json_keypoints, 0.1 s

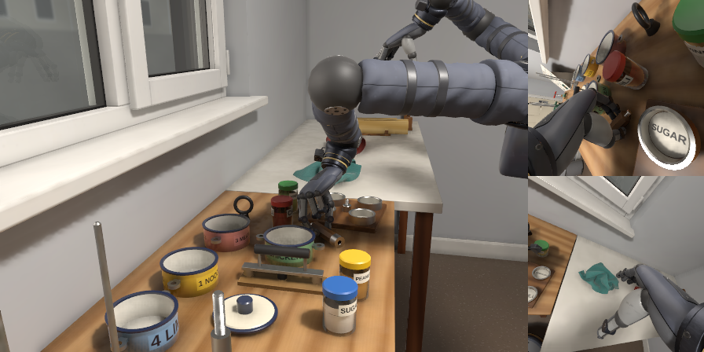R 431 -89 332, 0 0 -100, 100 0 0, 96, tips 15 -12 123, 21 106 124, 4 106 125, -13 107 122, -28 104 102. L 430 305 19, -31 15 -94, -43 -90 0, 20, tips 16 -28 124, 23 -63 125, 6 -63 125, -10 -40 61, -21 -40 55. Camera -39 1083 413, 60 -75 -28, -78 -62 -3
{"right": {"points": [431.3, -88.6, 451.9, 373.2, -88.6, 332.0, 489.2, -88.6, 331.9], "thumb": [15.0, -12.0, 123.1], "index": [21.1, 105.6, 124.2], "middle": [3.9, 106.3, 125.3], "ring": [-12.5, 106.7, 121.6], "little": [-28.2, 104.3, 102.2]}, "left": {"points": [467.5, 287.7, 131.8, 421.7, 287.5, 19.1, 438.9, 323.4, 19.1], "thumb": [15.8, -27.8, 124.0], "index": [23.3, -62.5, 125.1], "middle": [6.3, -62.7, 125.2], "ring": [-9.6, -39.9, 61.4], "little": [-20.6, -39.8, 55.2]}}

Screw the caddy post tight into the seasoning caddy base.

{"right": {"points": [431.1, -88.5, 452.0, 373.1, -88.5, 332.0, 489.1, -88.5, 332.0]}, "left": {"points": [467.8, 287.6, 151.1, 426.1, 294.1, 38.1, 436.8, 316.2, 38.1], "thumb": [16.9, -46.9, 118.9], "index": [22.4, -53.4, 122.8], "middle": [5.6, -52.5, 121.3], "ring": [-9.6, -39.9, 58.5], "little": [-20.3, -39.8, 54.1]}}
